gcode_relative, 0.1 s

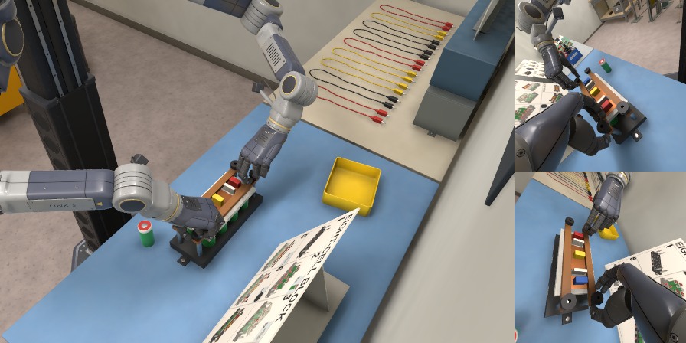R 460 -122 115, -1 -1 -100, 55 83 -1, 31, tips 15 24 124, 23 69 125, 6 70 125, -10 40 66, -21 39 59. L 461 97 115, 0 1 -100, 21 98 1, 30, tips 14 -24 124, 24 -69 125, 7 -70 125, -10 -40 65, -21 -39 60. Base. Camera 829 -519 889, -34 59 -73, 83 55 5

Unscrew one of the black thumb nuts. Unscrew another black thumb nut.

T1 G91 G1 X-0.3 Y-0.1 Z-0.4 A0.0 B0.1 C-9.4 S31.4
T2 G91 G1 X0.0 Y0.0 Z0.0 A0.0 B0.0 C-9.7 S30.1
